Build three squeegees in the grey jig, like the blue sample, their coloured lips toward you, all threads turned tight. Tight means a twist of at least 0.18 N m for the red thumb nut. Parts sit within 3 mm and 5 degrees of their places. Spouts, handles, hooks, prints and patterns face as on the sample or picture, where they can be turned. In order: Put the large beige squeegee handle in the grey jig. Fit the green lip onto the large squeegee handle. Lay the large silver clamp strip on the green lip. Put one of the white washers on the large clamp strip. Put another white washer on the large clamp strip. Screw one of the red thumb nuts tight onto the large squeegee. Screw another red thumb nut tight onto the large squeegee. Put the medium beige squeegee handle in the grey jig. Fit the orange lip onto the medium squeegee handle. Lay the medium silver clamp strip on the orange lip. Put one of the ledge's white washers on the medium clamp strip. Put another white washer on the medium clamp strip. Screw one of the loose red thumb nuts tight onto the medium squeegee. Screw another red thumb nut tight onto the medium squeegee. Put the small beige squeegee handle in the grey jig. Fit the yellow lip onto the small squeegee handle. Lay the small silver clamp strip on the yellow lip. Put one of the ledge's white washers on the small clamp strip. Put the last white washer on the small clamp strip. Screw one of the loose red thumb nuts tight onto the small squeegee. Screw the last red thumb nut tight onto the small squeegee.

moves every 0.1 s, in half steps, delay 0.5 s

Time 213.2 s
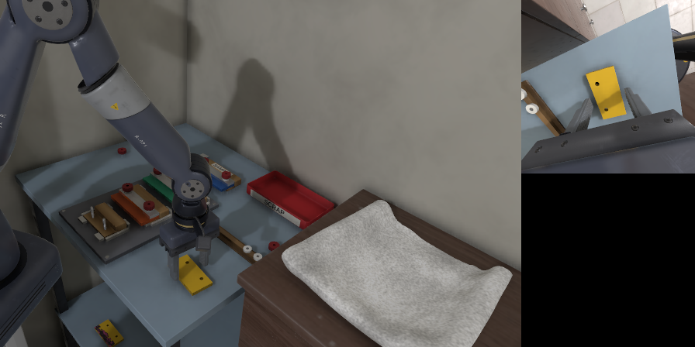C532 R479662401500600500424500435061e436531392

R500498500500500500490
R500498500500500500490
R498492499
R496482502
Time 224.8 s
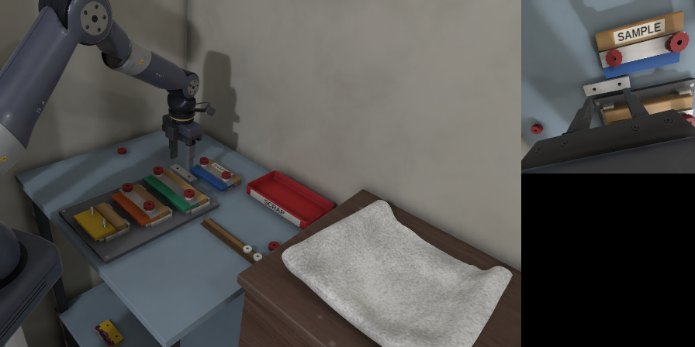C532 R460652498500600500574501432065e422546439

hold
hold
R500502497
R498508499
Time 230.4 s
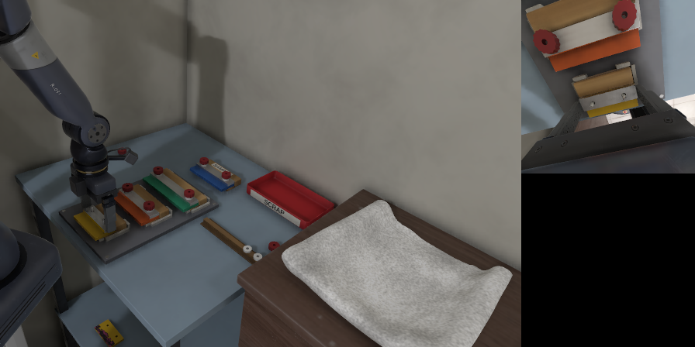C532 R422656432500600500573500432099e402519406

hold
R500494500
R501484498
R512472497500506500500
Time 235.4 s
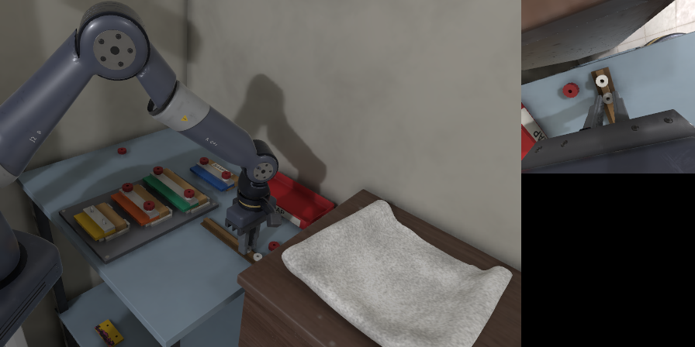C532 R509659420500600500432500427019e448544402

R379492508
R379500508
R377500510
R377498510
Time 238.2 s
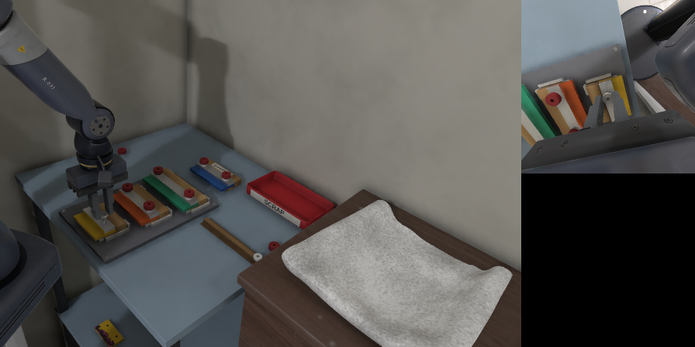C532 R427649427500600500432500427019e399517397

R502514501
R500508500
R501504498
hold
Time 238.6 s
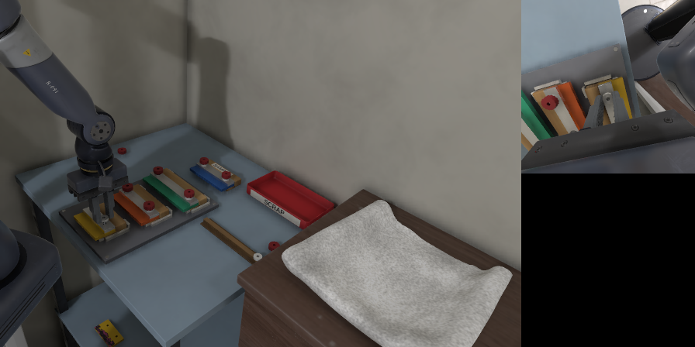C532 R427652427500600500432500427019e401518400

hold
hold
R500502500500500500510
hold
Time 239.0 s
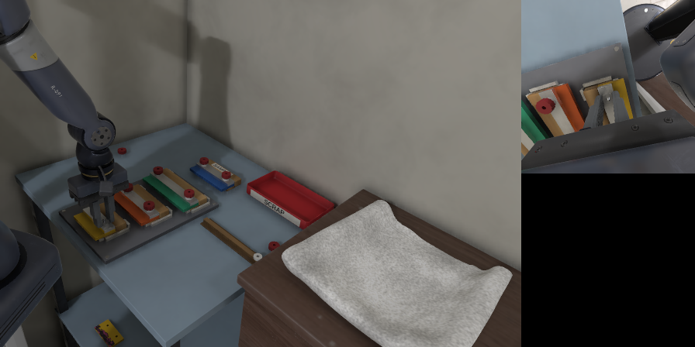C532 R427654427500600500432500427019e403519402

R500500500
hold
R500494500
R500484500
R504476498
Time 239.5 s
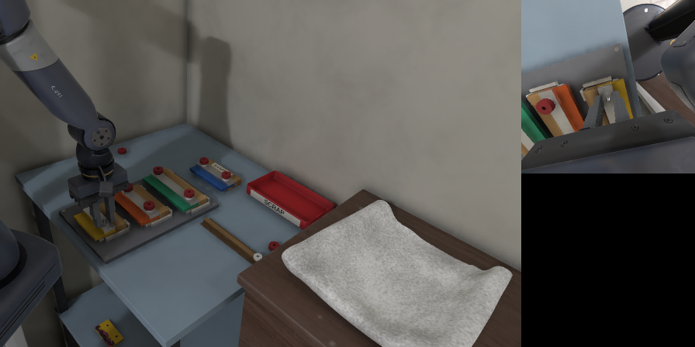C532 R427655427500600500432500427028e404519402

R511470499
R534476496
R565488493
R592498487500500500503
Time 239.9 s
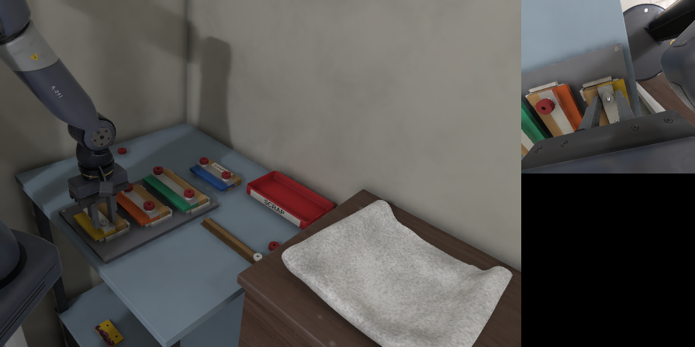C532 R427654427500600500432500427029e402518401

R609500485
R615500484
R618500484
R616500485
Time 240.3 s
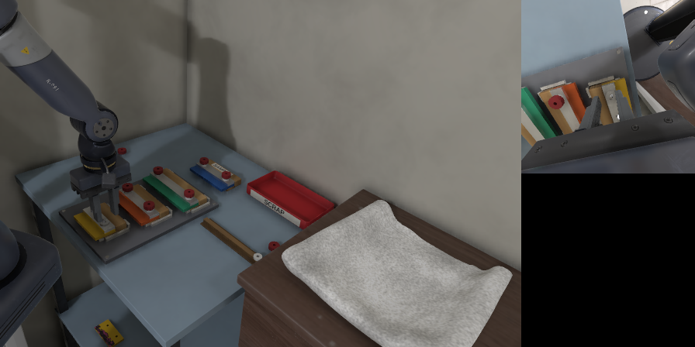C532 R433648426500600500432501427029e402517397

R616500485
R619500485
R618500484
R616500485
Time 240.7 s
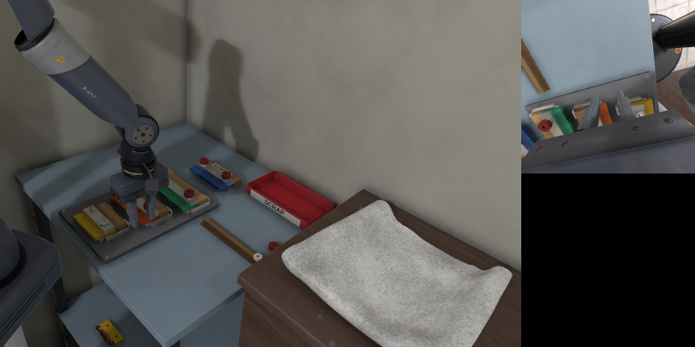C532 R456648423500600501432501427032e416521398

R618502484
R612510484
R602522487
R576522491
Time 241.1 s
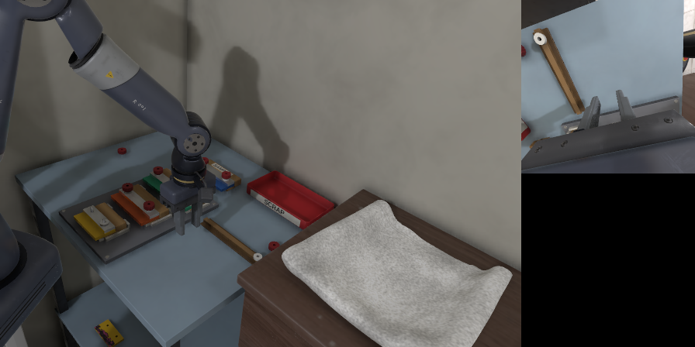C532 R482648420500600501432500427032e430529399

R545512495
R520502498
hold
hold
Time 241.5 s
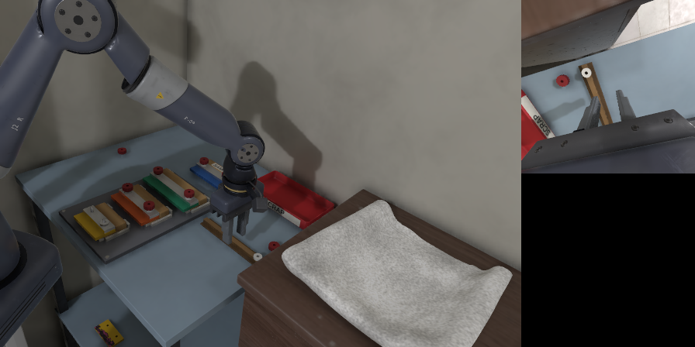C532 R507650416500600500432500427032e445540398

R498498499
hold
hold
hold
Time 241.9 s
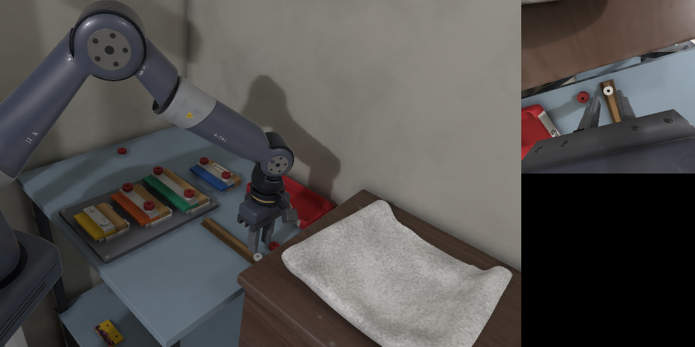C532 R516652415500600500432500427032e449544398

R497498500
hold
R497498500
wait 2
R498506499
R498514499
R498526499
R497536500
R497532500
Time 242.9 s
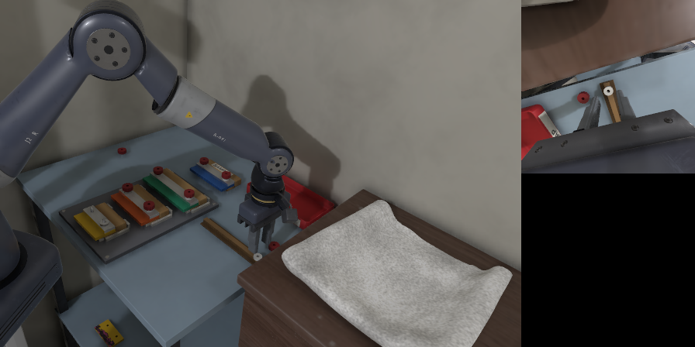C532 R515652415501600500432501427032e449543398

R497518500500500500468
R498506499
R498502499
hold
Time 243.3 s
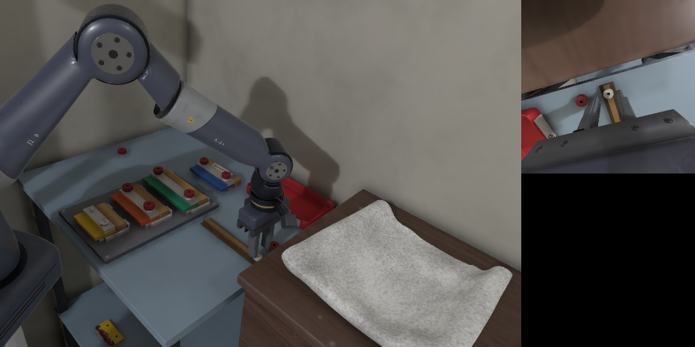C532 R515658415501600500432501427032e451546398

hold
hold
hold
R497490500
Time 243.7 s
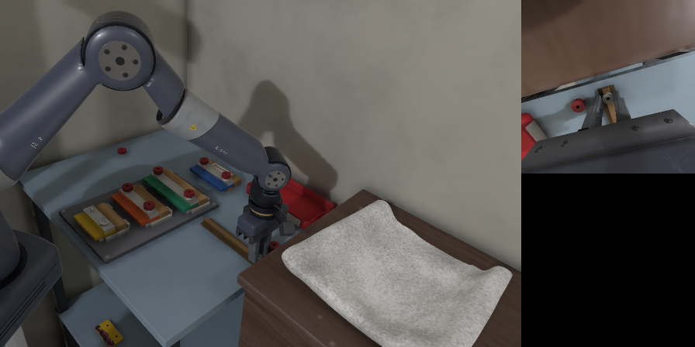C532 R515660415500600500432501427019e452547399

R494478501
R479454504
R457436509
R425440517
R397460523
R380480525
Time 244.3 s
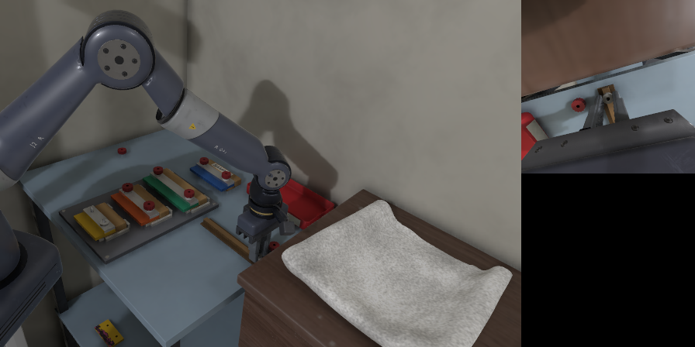C532 R515658415501600500432501427019e451546399

R378494525
R374498527
R374498527
R374500527
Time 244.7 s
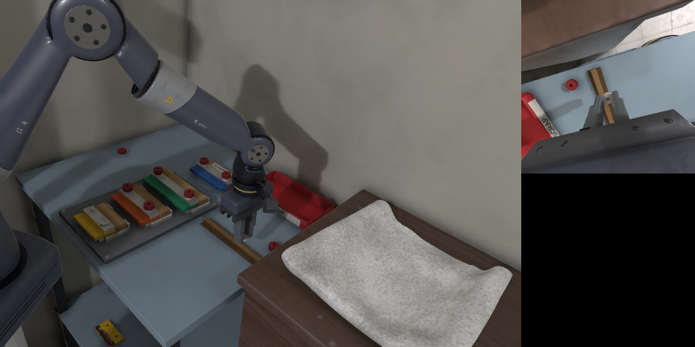C532 R500647418501600500432501427019e438534399

R376500527
R376500527
R378500525
R376500527
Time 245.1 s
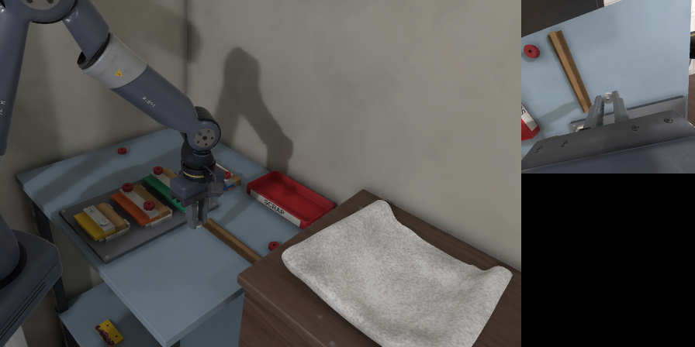C532 R473646424501600500432501427019e422524400

R376502527
R388506526
R400512523
R431510516
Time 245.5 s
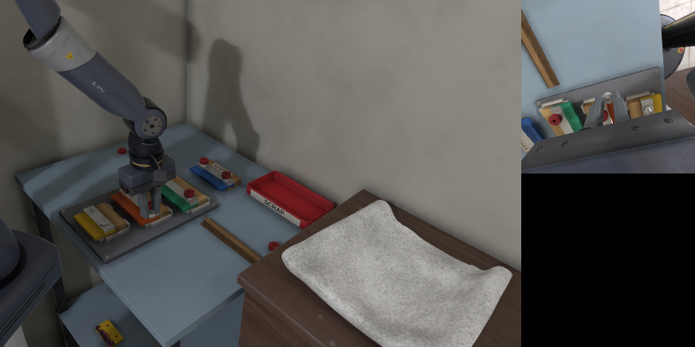C532 R447646430501600500432501427019e407519400

R464504510
R488500506
hold
hold
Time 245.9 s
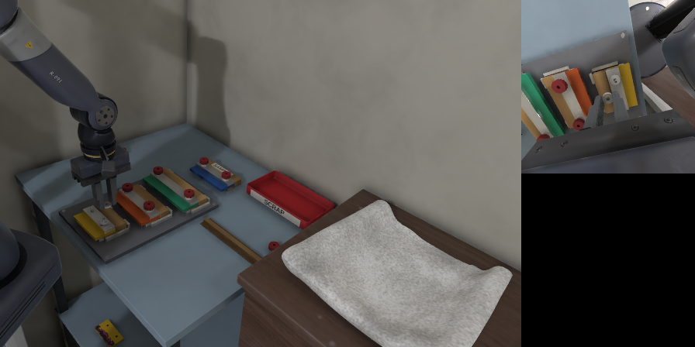C532 R422648436501600500432501427019e396517400

hold
R500500500
hold
hold
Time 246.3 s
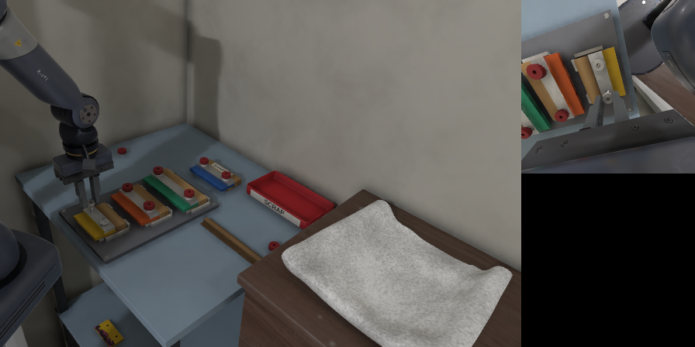C532 R417648437500600500432501427019e395517400

R503502500
hold
R500500500
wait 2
R500502500
R500506500
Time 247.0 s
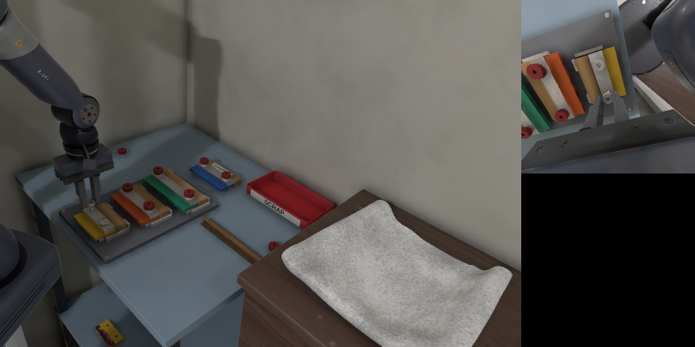C532 R417649437500600500432501427019e395517401

R500512500
R501516498
R501518498
R500518500
R500514500
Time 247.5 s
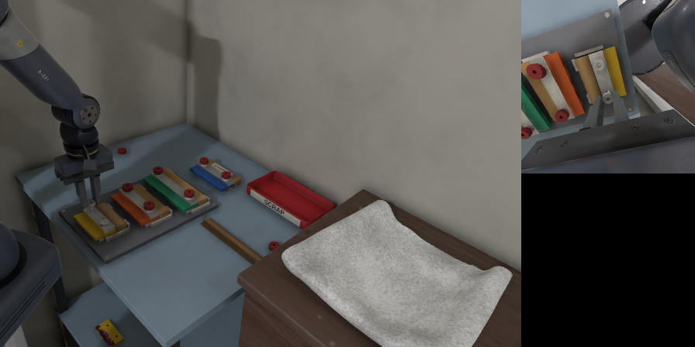C532 R417649437500600500432501427019e396517401

R500508500
hold
R500500500
hold
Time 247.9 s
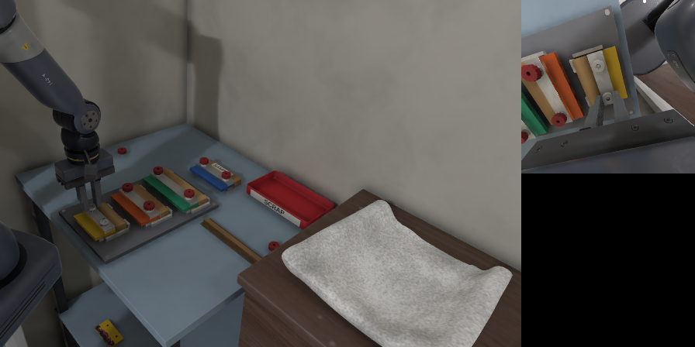C532 R417653437500600500432500427019e398518405

hold
R501500498500500500510
hold
hold
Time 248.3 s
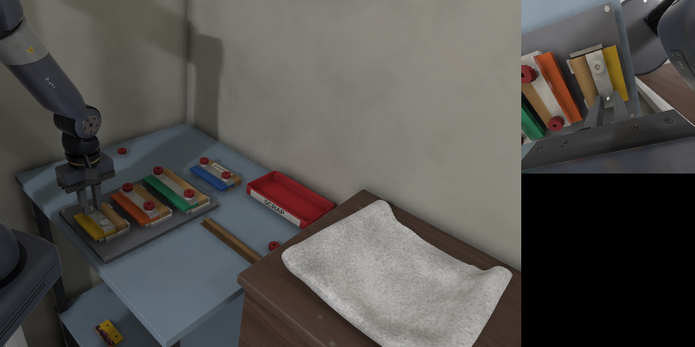C532 R417654437500600500432501427019e399519407

hold
R500494500
R498482499
R498474506500496500500
R499472517500486500500
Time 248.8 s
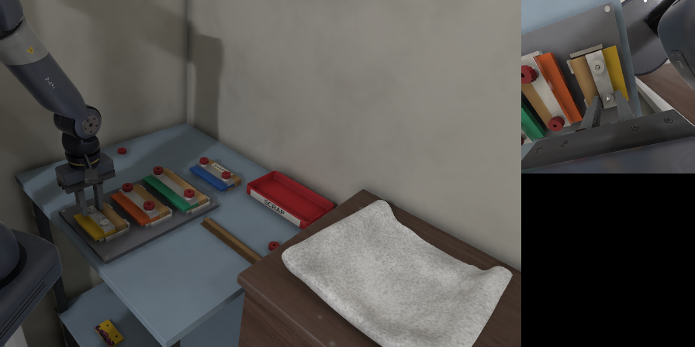C532 R417654437500600500432501427029e399519407

R498478544500464500509
R495490577499434502500
R492498603499412502500
R489500619502400501500
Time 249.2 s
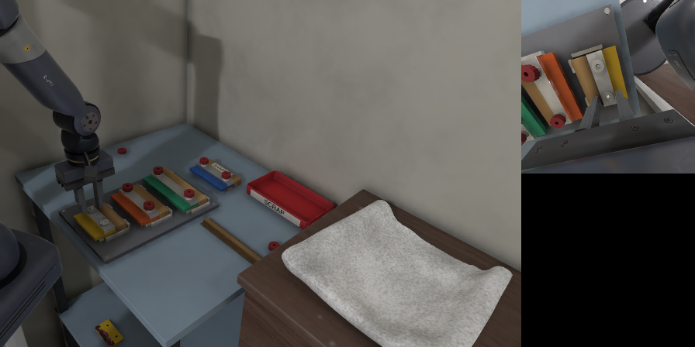C532 R417651437500600500433501426029e397518403

R488500628502394501500
R489500629502392501500
R490500628502392501500
R491500623502394501500
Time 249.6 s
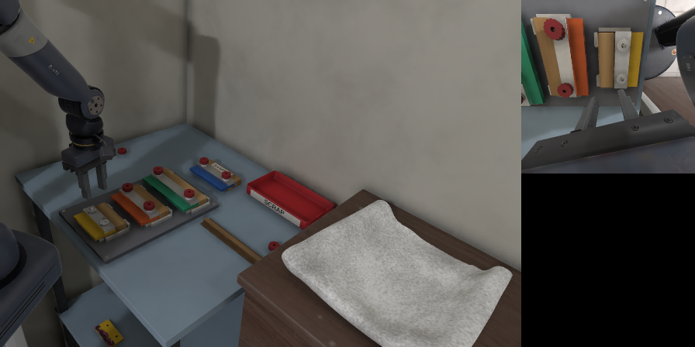C532 R415648453500600500471500404038e396519410

R489500624502394501500
R489502624503394500500
R491508621503398500500
R491520611502406501500
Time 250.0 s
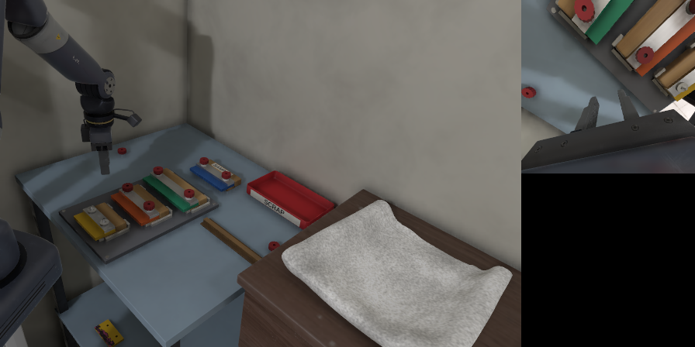C532 R413648481500600500548500413038e397527426

R493522589502424501500
R496514553503452500500
R500504523503476500500
R501498506
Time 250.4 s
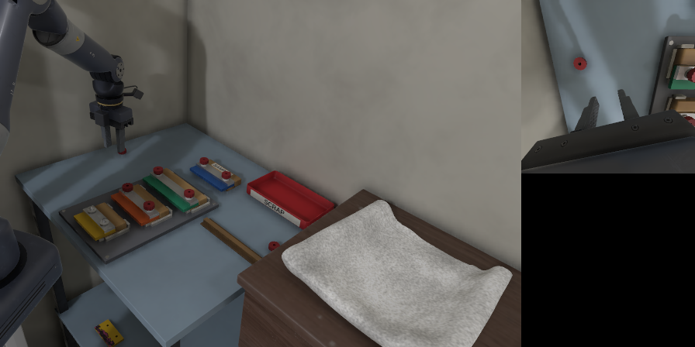C532 R410649507500600500596500472038e397538442

hold
R501498498
hold
hold
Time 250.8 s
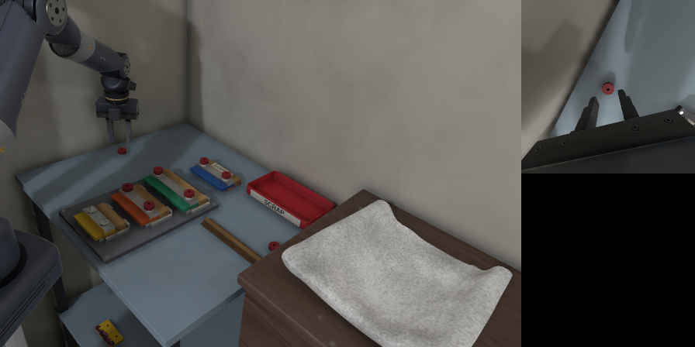C532 R409652521499600500599501512038e397547451

hold
R501498496
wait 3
R500500497
R500506497
R501520498
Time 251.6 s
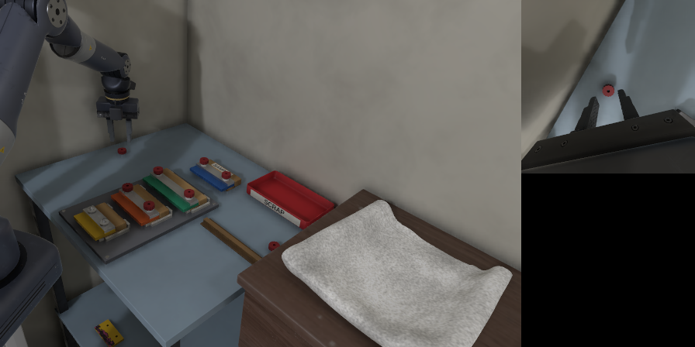C532 R409652521499600501599501512038e397547451

R501532498
R501538498
R500536497
R501524498
R501512498500500500462
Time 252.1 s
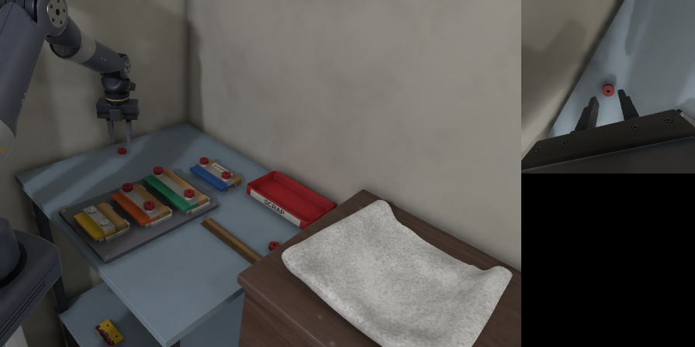C532 R409655521499600500599501512038e397548451

R501504498
hold
hold
R498496499
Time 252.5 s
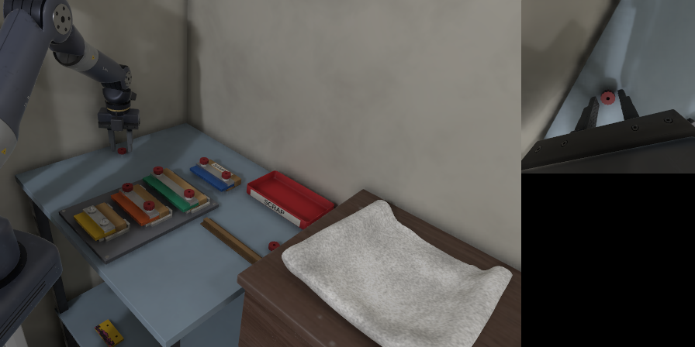C532 R409662521499600500599501512038e397552454

R498490499
R499478494500498500500
R503454480500486500500
R504432460500470500500
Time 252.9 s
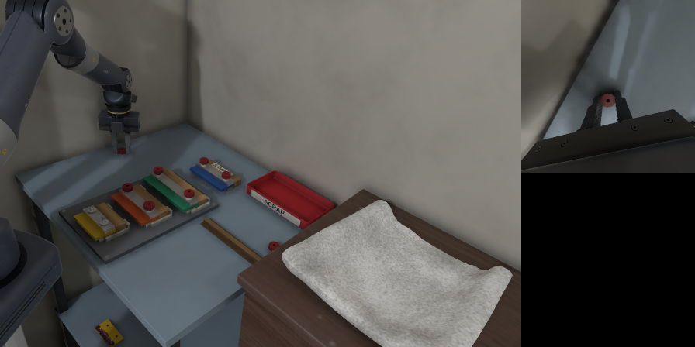C532 R409663521499600500599501512024e398552455

R507428427500444500500
R510440398500420500500
R512466382500410500500
R510486375500404500500
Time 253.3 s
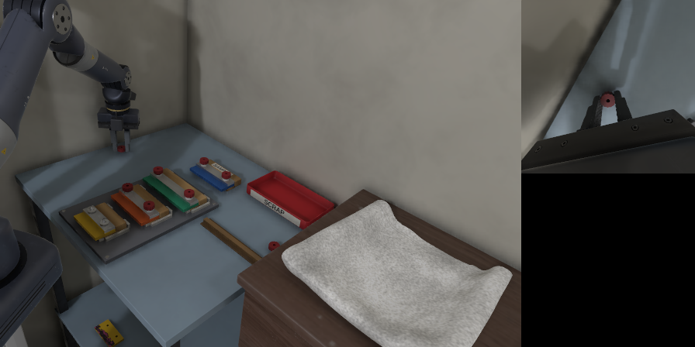C532 R409658519499600500599501516024e397549452

R510496375498404499500
R511498373498402499500
R511500376500402500500
R511500376500400500500
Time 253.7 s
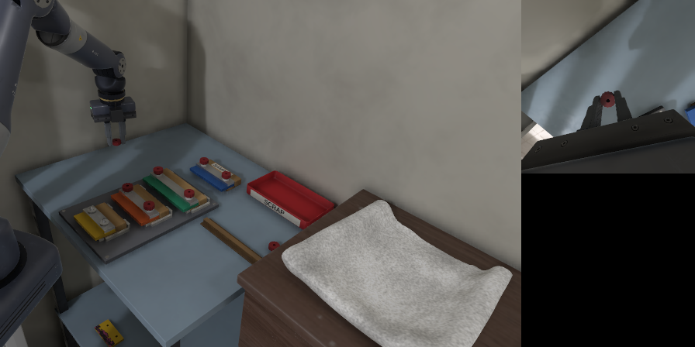C532 R411646499500600501576500565024e397533436

R510500375498400499500
R510502378498404499500
R510506388500410500500
R510510401500420500500
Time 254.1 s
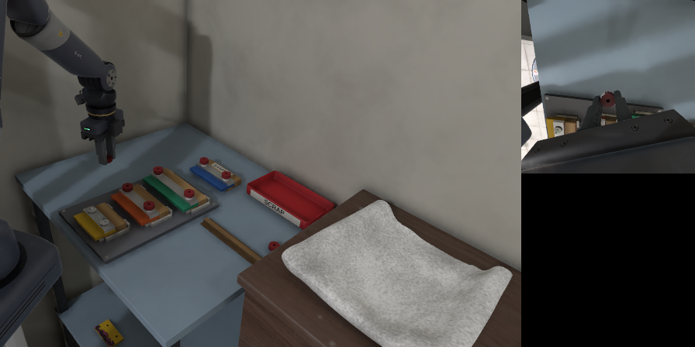C532 R414646473500600501514499599024e396523419

R508508432498446499500
R503504464498470499500
R500502487498486499500
R501500496
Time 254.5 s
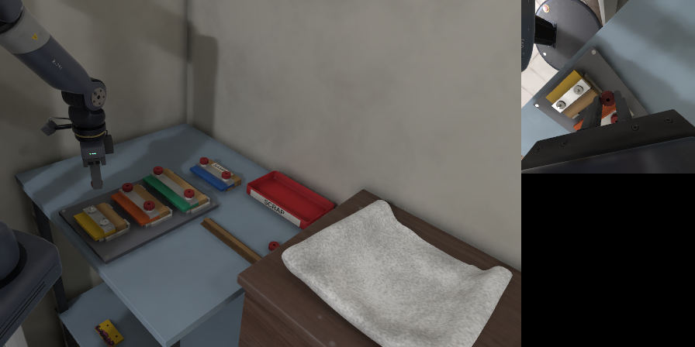C532 R416646447500600501446499584024e395518404

hold
hold
hold
hold
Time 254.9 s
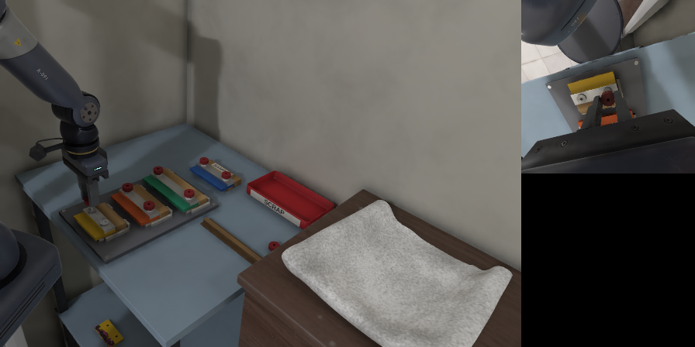C532 R417648437500600500425500566024e395517399

R502500501
hold
R502500501
hold
R500500500
hold
R498502499
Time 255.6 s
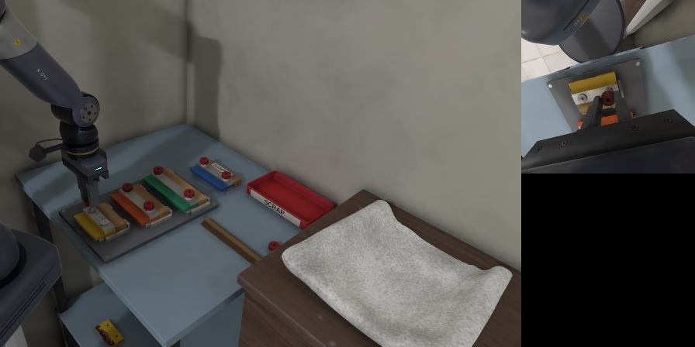C532 R417648437500600500425500566024e395517399

hold
R498506499
R500510497
R500514497
R500514500
R500516500
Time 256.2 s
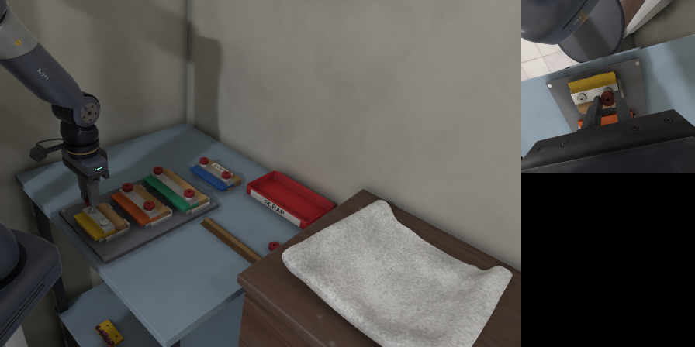C532 R417648437500600500425500566024e395517400

hold
R502516501500516500500
R502514501500544500500
R502512501500572500500
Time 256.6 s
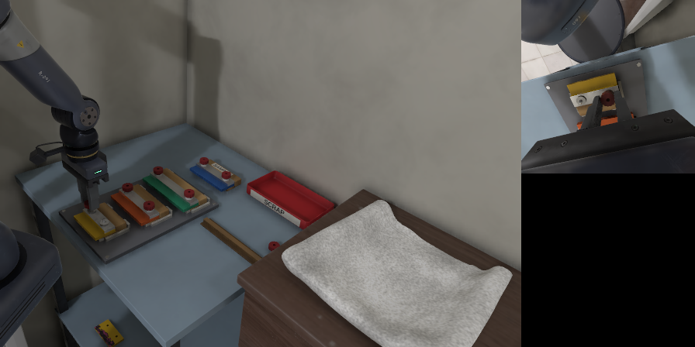C532 R417650437500600500425500566024e396517402

R502512501500594500500
R500506500499606502500
R500502503500612500500
R500502503500614500500
